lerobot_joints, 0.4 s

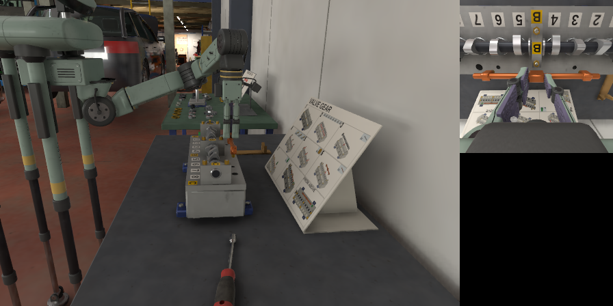R joints -16 108 74 85 73 107 -76, 684 -262 187, 0 0 -100, -1 100 0, 29. Torso joints 600. Base. Camera 612 -1132 418, 8 94 -33, 100 -8 2
{"j1.pos": -15.7, "j2.pos": 107.9, "j3.pos": 73.8, "j4.pos": 85.4, "j5.pos": 72.7, "j6.pos": 106.7, "j7.pos": -75.7, "grip.pos": 24, "t1.pos": 600.3, "forward.pos": 0.0, "left.pos": 0.0, "turn_left.pos": 0.0}

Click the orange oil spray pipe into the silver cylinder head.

{"j1.pos": -16.4, "j2.pos": 106.3, "j3.pos": 75.0, "j4.pos": 87.6, "j5.pos": 73.7, "j6.pos": 105.0, "j7.pos": -76.4, "grip.pos": 15, "t1.pos": 600.4, "forward.pos": 0.0, "left.pos": 0.0, "turn_left.pos": 0.0}
